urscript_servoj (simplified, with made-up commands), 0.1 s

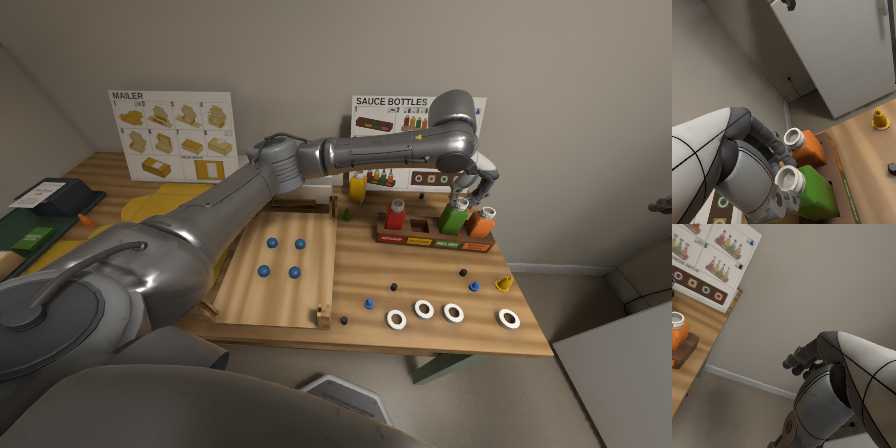R joints 52 105 -42 108 -87 59 -155, 538 -439 247, 0 0 -100, 100 0 0, 104, tips 9 -10 133, 25 112 135, 6 113 135, -11 113 131. L joints 75 24 -58 100 63 -71 26, 624 -139 146, 0 0 -100, -49 87 0, 22, tips 15 -28 134, 26 -66 136, 6 -66 135, -11 -47 60. Torso joints 694. Base. Camera 130 23 531, 62 22 -75, 33 -94 0
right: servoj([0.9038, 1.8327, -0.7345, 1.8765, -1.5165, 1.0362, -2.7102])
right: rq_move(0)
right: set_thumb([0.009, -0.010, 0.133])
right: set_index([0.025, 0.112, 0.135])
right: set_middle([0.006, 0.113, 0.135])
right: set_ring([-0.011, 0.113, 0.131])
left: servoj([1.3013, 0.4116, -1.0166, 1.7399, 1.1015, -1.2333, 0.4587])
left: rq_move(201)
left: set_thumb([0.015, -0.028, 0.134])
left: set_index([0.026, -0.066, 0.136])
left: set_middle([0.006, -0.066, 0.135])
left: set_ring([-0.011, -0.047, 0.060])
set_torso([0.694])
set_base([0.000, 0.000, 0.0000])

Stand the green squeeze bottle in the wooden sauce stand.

right: set_middle([0.007, 0.113, 0.135])
left: servoj([1.2770, 0.4054, -1.0321, 1.7373, 1.0755, -1.2158, 0.4562])
left: rq_move(237)
left: set_thumb([0.017, -0.058, 0.124])
left: set_index([0.023, -0.050, 0.129])
left: set_middle([0.006, -0.052, 0.129])
left: set_ring([-0.011, -0.046, 0.060])
